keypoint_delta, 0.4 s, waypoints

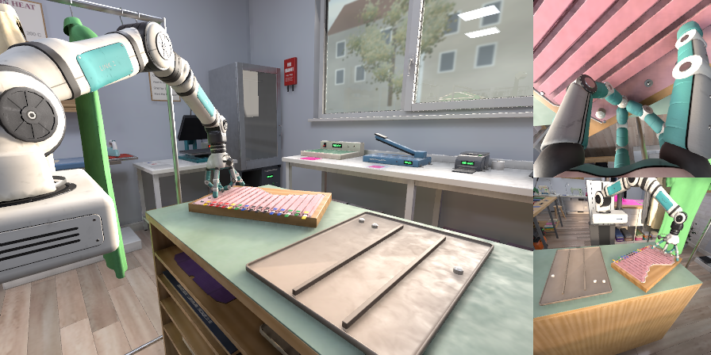R -178 260 997, 6 100 -5, -92 7 38, 12, tips 0 -14 131, 102 -33 138, 9 11 133, -8 11 132, -103 -33 137. Base. Camera 299, 0 21 98, 100 2 0

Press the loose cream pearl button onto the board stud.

R500503500495501501503500498t500500501i504499497m499500500r500499499l497499498 B500500500
